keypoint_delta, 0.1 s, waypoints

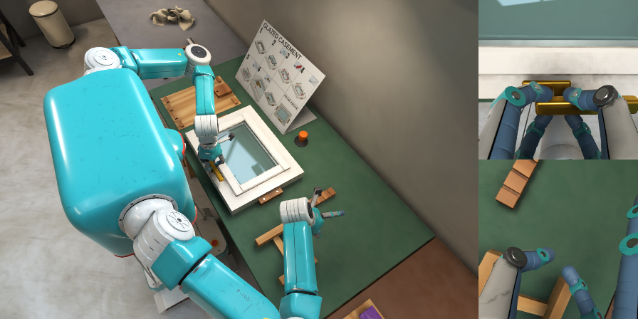R 244 848 290, 45 88 15, 28 2 -96, 16, tips 0 -14 123, 90 0 114, 0 15 123, -95 0 110. L -97 884 536, 0 100 -3, 97 -1 -24, 21, tips 0 16 122, 17 0 122, 0 -18 122, -19 0 122. Base. Camera 967, 0 85 53, 100 -1 0

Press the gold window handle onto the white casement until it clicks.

R500500500501500496499500504t500500500i504500496m500500500r500500500 L499509500487500503515500496t499474482i463499469m498539467r539499465 B500500500
